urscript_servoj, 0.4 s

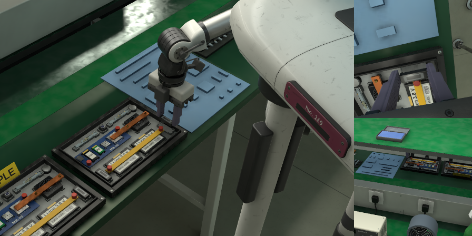R joints 46 102 -100 136 -90 74 -25, 552 117 50, 1 0 -100, -91 -42 -1, 41. Torso joints 577. Base. Camera -419 656 1040, 64 -38 -67, -44 -89 7
servoj([0.7995, 1.7726, -1.7532, 2.3789, -1.5668, 1.2974, -0.4379])
rq_move(161)
set_torso([0.577])
set_base([0.000, 0.000, 0.0000])

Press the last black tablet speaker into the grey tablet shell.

servoj([0.7837, 1.7522, -1.7984, 2.3718, -1.6124, 1.2805, -0.4239])
rq_move(183)
